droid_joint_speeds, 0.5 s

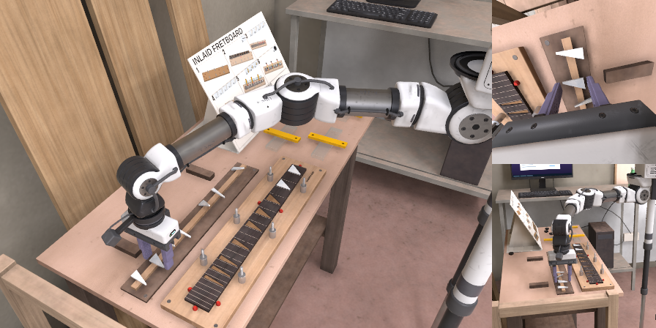R joints -24 94 -103 52 -78 82 -21, 684 511 29, 0 0 -100, 100 9 0, 48. Torso joints 618. Base. Camera 175 887 753, 46 -64 -62, -82 -57 -2

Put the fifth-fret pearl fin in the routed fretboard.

[0.00, 0.00, 0.00, 0.00, 0.00, 0.00, 0.00, 0.69, 0.000, 0.000, 0.000, 0.000]
